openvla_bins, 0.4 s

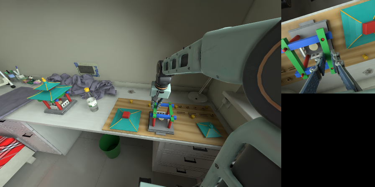R 93 81 598, -4 66 75, -99 -15 7, 17. Base. Camera 589, 0 -80 -59

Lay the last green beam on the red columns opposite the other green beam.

126 129 133 122 147 101 1 128 128 128
